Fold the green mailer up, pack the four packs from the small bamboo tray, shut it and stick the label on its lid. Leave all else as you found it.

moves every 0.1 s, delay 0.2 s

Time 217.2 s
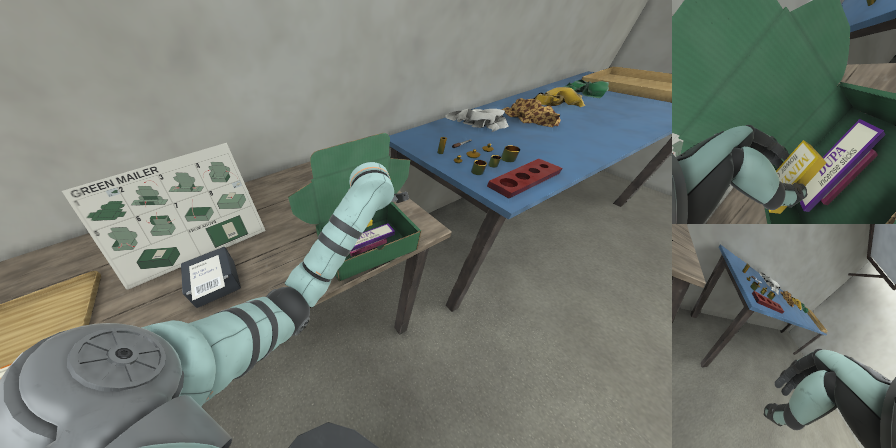C543 R619600267507599511556487582022t513522604i518557605m504557605e617566168 L504611369499600499539500408027t514483604i518443605m504443605e464607303 E531536

hold
hold
hold
hold
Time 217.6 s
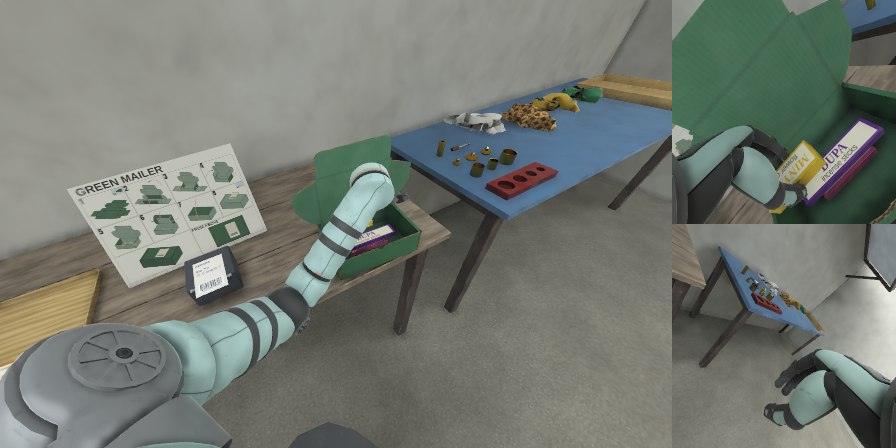C543 R621599268508599512556486582022t513522604i518557605m504557605e621567171 L505611370500600500539500408027t513483604i518443605m504443605e468607307 E531536

hold
hold
hold
L495514506
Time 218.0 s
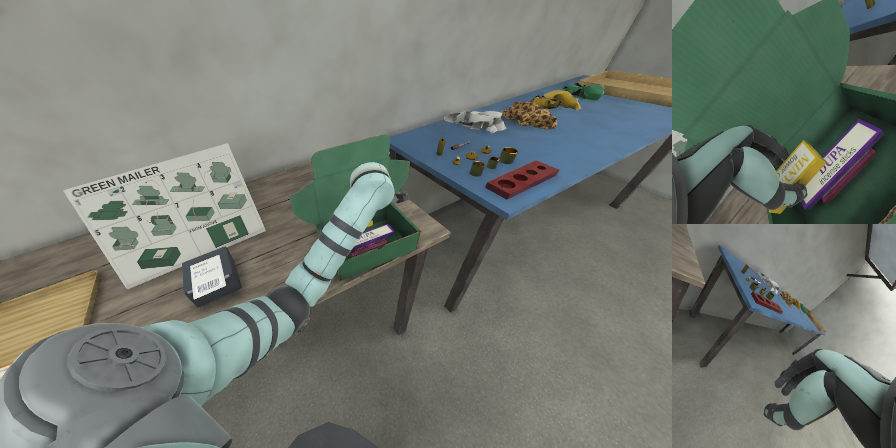C543 R621600268508599512556486582022t513522604i518557605m504557605e620567170 L505611370500600500539500408027t513483604i518443605m504443605e467607306 E531536

L491528512
L490529511
L492524507
L495518503
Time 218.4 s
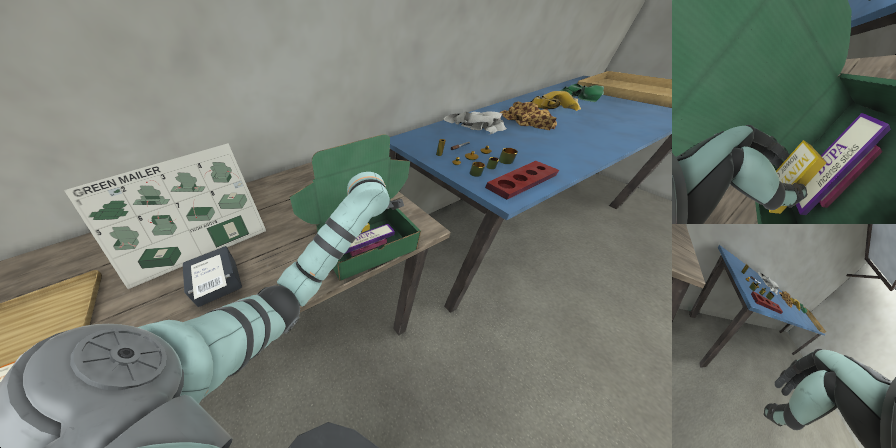C543 R621600268508599512556486582022t513522604i518557605m504557605e620567170 L503619373500600500539500408027t513483604i518443605m504443605e462607307 E531536

L497515501e490500502
L499512500e492499502
L499511500
L499506500
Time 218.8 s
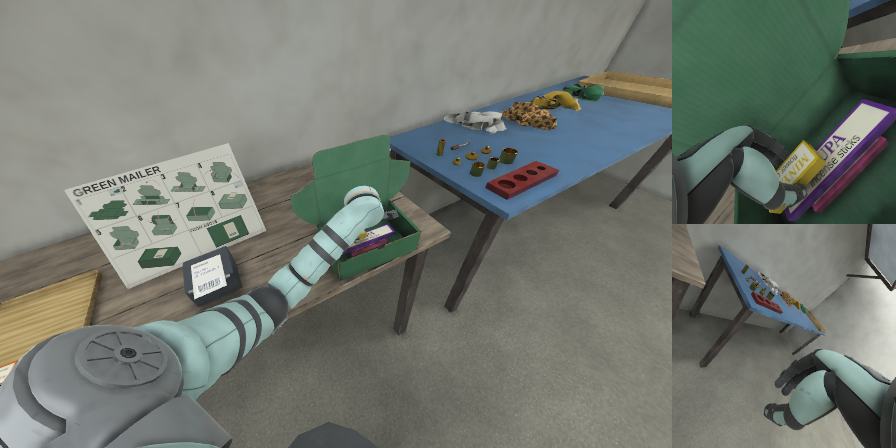C543 R621600268508599512556486582022t513522604i518557605m504557605e620567170 L501628375500600500539500408027t513483604i518443605m504443605e456608308 E531536

hold
Lt499488498
hold
Lt500491499i500505499m500503499
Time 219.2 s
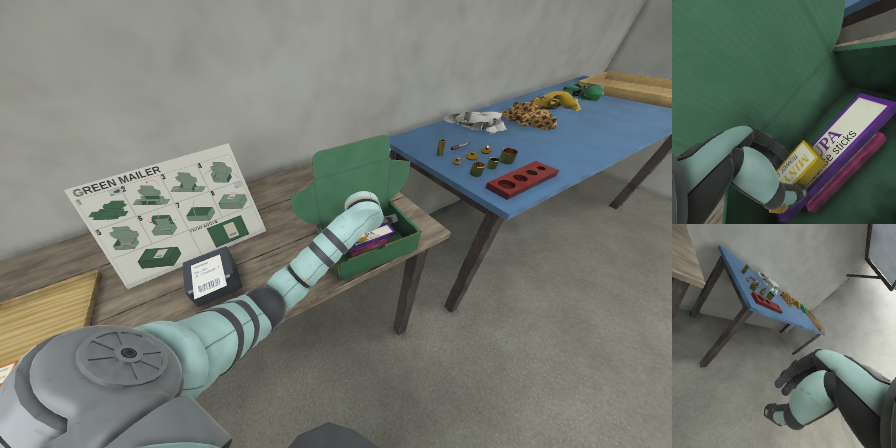C543 R621600268508599512556486582022t513522604i518557605m504557605e620567170 L502630375500600500539500408027t513483604i518443605m504443605e455608308 E531536

Lt501497500i500502500m500501500
Lt501500500i500499500m500499500
Lt501501500i500499500m500499500
Lt500502500i500498500m500498500
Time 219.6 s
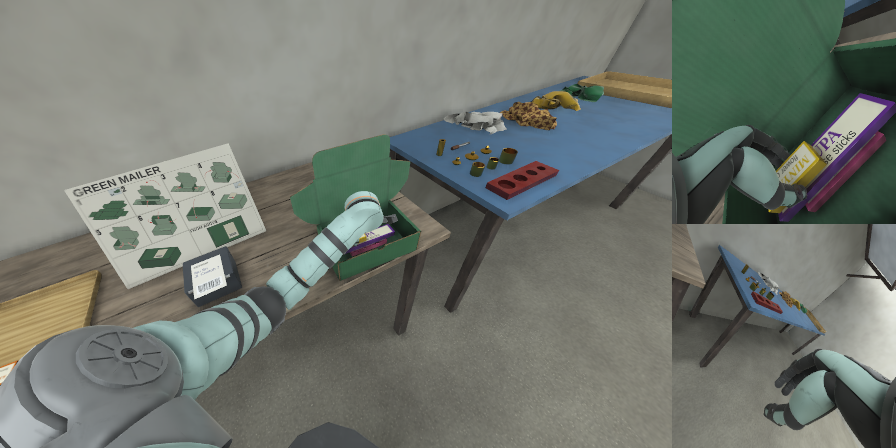C543 R621600268508599512556486582022t513522604i518557605m504557605e620567170 L502630375500600500539500408029t513484605i518443606m504442605e455608308 E531536

Lt500502500i500498500m500497500
Lt500505500i500493500m500493500
Lt500507500i500490500m500490500
Lt500504500
